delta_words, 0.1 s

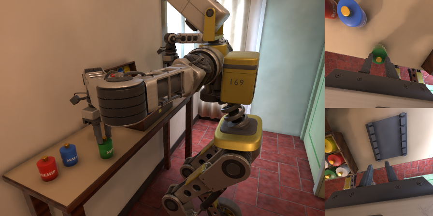R 44 293 1209, 0 100 0, 44 0 90, 34. L -213 361 615, 0 100 0, 44 0 90, 34. Base. Camera 436, -1 39 92, 100 3 0

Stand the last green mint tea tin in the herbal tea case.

L right 0 close 34 B500500500
